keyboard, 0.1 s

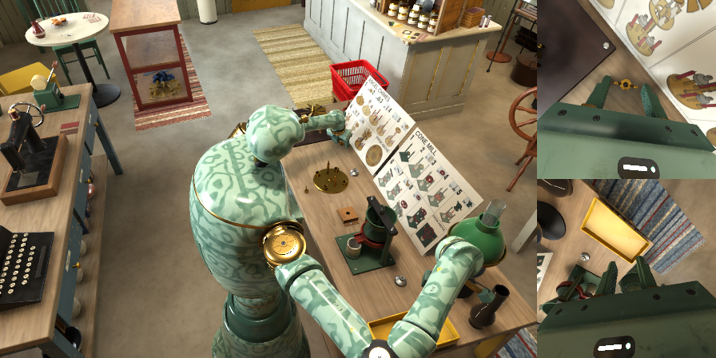R 381 898 453, -1 100 0, -41 0 -91, 34. L 318 1159 1443, 26 91 33, 78 0 -62, 54. Base. Camera 1174, -3 69 72, 100 4 0

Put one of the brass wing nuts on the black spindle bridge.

L> x40
